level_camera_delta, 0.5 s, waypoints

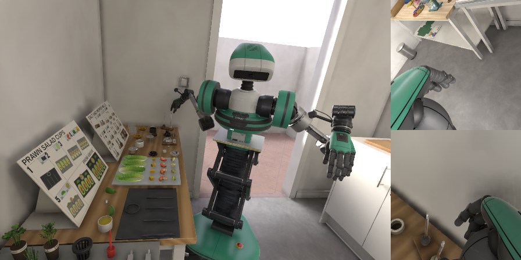R -149 437 1692, -34 93 -16, -43 0 90, 36, tips 15 12 124, 15 82 126, 7 44 74, -10 40 66, -22 39 59. L 520 333 664, 0 100 0, 38 0 93, 96, tips 15 12 123, 21 -106 124, 4 -106 125, -13 -107 122, -28 -104 102. Base. Camera 1397, 3 33 94, 100 -10 0

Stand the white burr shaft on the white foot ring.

R490523493500500500478t500515500i501487500m500500500r500500499l500500500 L500500500 B500500500
